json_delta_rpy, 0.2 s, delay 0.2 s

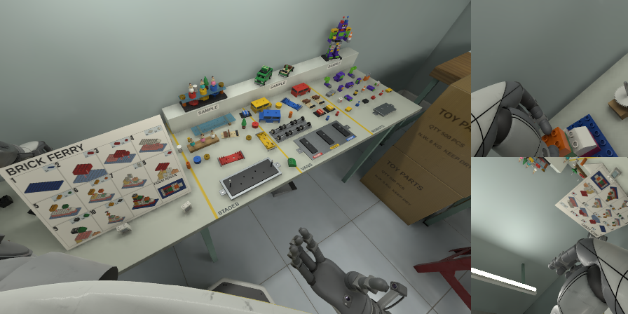R 228 -132 334, 12 28 95, 43 85 -31, 104, tips 9 -10 133, 25 112 135, 7 113 135, -11 113 131. L 431 758 73, 1 0 -100, -84 -55 -1, 9, tips 17 -32 121, 19 -65 122, 7 -48 70, -11 -46 62. Base. Camera 125 18 700, 59 11 -80, 19 -98 0

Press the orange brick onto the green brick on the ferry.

{"left": {"position": {"x": -0.4, "y": -0.6, "z": 11.3}, "grip": 0.11, "index": {"index_x": -1.0, "index_y": -3.8, "index_z": 1.1}, "middle": {"middle_x": 0.0, "middle_y": 1.0, "middle_z": 2.9}, "ring": {"ring_x": 0.0, "ring_y": 0.7, "ring_z": 3.7}}}
